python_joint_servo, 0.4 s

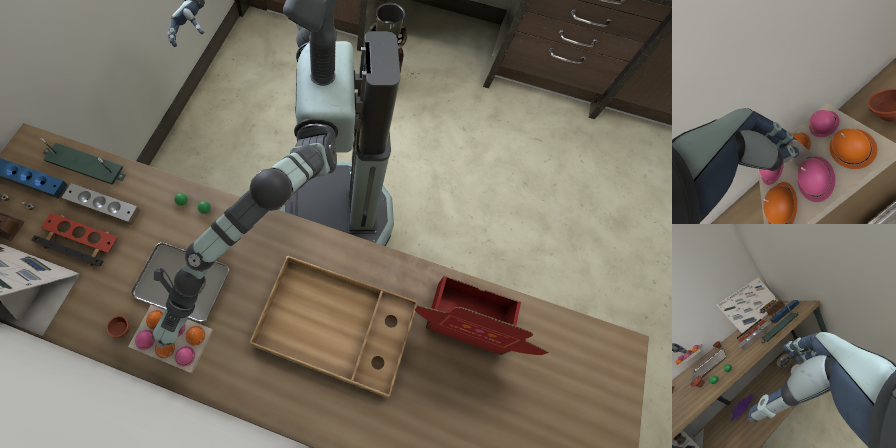R joints 120 77 60 93 22 -53 -16, 489 -264 192, -28 92 -27, 95 24 -18, 81, tips 13 -10 103, 18 89 104, 3 90 105, -11 90 102. L joints 161 41 -31 85 20 -4 3, 450 675 139, 23 6 -97, -39 -91 -15, 0, tips 13 -34 104, 20 -44 106, 5 -43 105, -8 -36 47. Torso joints 610. Base. Camera 46 899 1354, -2 -40 -92, -100 1 2
right.servo_j([2.097, 1.341, 1.047, 1.624, 0.389, -0.921, -0.283])
right.gripper.move(0.081)
right.move_thumb(0.013, -0.010, 0.103)
right.move_index(0.018, 0.089, 0.104)
right.move_middle(0.003, 0.090, 0.105)
right.move_ring(-0.011, 0.090, 0.102)
left.servo_j([2.812, 0.711, -0.547, 1.490, 0.357, -0.071, 0.059])
left.gripper.move(0.000)
left.move_thumb(0.013, -0.034, 0.104)
left.move_index(0.020, -0.044, 0.106)
left.move_middle(0.005, -0.043, 0.105)
left.move_ring(-0.008, -0.036, 0.047)
torso.move(0.610)
base.move(0.000, 0.000, 0.000)

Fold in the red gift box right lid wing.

right.servo_j([2.004, 1.368, 1.075, 1.613, 0.247, -0.977, -0.188])
left.servo_j([2.835, 0.567, -0.422, 1.698, 0.388, -0.016, 0.127])
left.move_thumb(0.018, -0.066, 0.085)
left.move_index(0.015, -0.025, 0.096)
left.move_middle(0.004, -0.028, 0.096)
